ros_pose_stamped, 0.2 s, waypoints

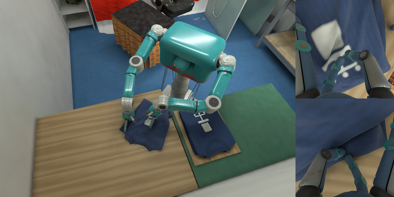R 658 -119 15, 13 3 -99, 37 -93 2, 5, tips 0 -9 123, 96 0 109, 0 9 123, -96 0 108. L 551 -1 49, 17 -29 -94, 48 -81 34, 6, tips 0 10 123, 92 0 112, 0 -10 123, -96 0 108. Base. Camera 971 255 1132, -42 -28 -86, -56 83 0
right_pose: {position: {x: 0.6579, y: -0.1188, z: 0.0154}, orientation: {x: -0.979, y: -0.190, z: -0.069, w: 0.003}}
right_gripper: {position: 0.0050}
right_thumb: {thumb_x: 0.0000, thumb_y: -0.0091, thumb_z: 0.1230}
right_index: {index_x: 0.0958, index_y: 0.0000, index_z: 0.1088}
right_middle: {middle_x: 0.0000, middle_y: 0.0093, middle_z: 0.1230}
right_ring: {ring_x: -0.0961, ring_y: 0.0000, ring_z: 0.1083}
left_pose: {position: {x: 0.5513, y: -0.0011, z: 0.0494}, orientation: {x: 0.950, y: 0.260, z: 0.045, w: 0.168}}
left_gripper: {position: 0.0060}
left_thumb: {thumb_x: 0.0000, thumb_y: 0.0096, thumb_z: 0.1228}
left_index: {index_x: 0.0922, index_y: 0.0000, index_z: 0.1121}
left_middle: {middle_x: 0.0000, middle_y: -0.0098, middle_z: 0.1230}
left_ring: {ring_x: -0.0960, ring_y: 0.0000, ring_z: 0.1083}
base: {forward: 0.0000, left: 0.0000, turn_left: 0.000}

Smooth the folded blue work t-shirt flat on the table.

right_pose: {position: {x: 0.6578, y: -0.1192, z: 0.0119}, orientation: {x: -0.979, y: -0.190, z: -0.068, w: 0.003}}
right_gripper: {position: 0.0085}
right_thumb: {thumb_x: 0.0000, thumb_y: -0.0125, thumb_z: 0.1243}
right_index: {index_x: 0.0956, index_y: 0.0000, index_z: 0.1089}
right_middle: {middle_x: 0.0000, middle_y: 0.0099, middle_z: 0.1231}
right_ring: {ring_x: -0.0967, ring_y: 0.0000, ring_z: 0.1081}
left_pose: {position: {x: 0.5529, y: -0.0141, z: 0.0388}, orientation: {x: 0.950, y: 0.260, z: 0.046, w: 0.168}}
left_gripper: {position: 0.0061}
left_thumb: {thumb_x: 0.0000, thumb_y: 0.0104, thumb_z: 0.1227}
left_index: {index_x: 0.0961, index_y: 0.0000, index_z: 0.1081}
left_middle: {middle_x: 0.0000, middle_y: -0.0096, middle_z: 0.1230}
left_ring: {ring_x: -0.0959, ring_y: 0.0000, ring_z: 0.1085}
base: {forward: -0.0001, left: 0.0000, turn_left: 0.000}
